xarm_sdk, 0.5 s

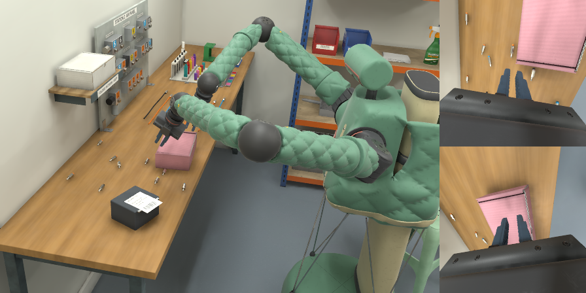R 747 -53 116, 31 0 -95, -95 -1 -31, 19. L 832 134 130, 43 -22 -88, -88 10 -46, 13. Base. Camera 460 1754 990, 8 -88 -46, -99 -12 6
right.set_servo_cartesian([746.7, -52.9, 116.1, -161.6, -0.2, -89.5])
right.set_gripper_position(147)
left.set_servo_cartesian([831.6, 133.9, 129.9, -152.4, -8.5, -100.8])
left.set_gripper_position(101)
base.move(0.0, 0.0, 0.0)

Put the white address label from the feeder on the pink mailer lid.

right.set_servo_cartesian([821.1, -70.4, 130.5, -180.4, 0.0, -89.5])
right.set_gripper_position(1)
left.set_servo_cartesian([797.7, 252.1, 134.9, -139.3, -6.6, -107.1])
left.set_gripper_position(124)
base.move(-0.1, 0.0, 0.0)
